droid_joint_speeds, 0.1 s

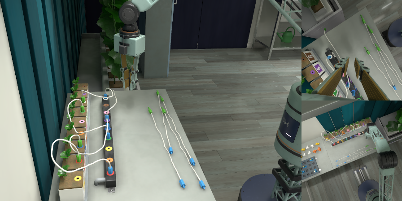R joints 14 46 86 -1 48 -64, 885 -215 965, 0 -1 -100, -77 63 -1, 25. Torso joints 133. Base. Camera 1007 1041 1583, -16 -86 -49, -99 16 4

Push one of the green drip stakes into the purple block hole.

[0.16, 0.20, -0.25, -0.46, 0.05, -0.78, 0.86, 0.000, 0.000, 0.000, 0.00]
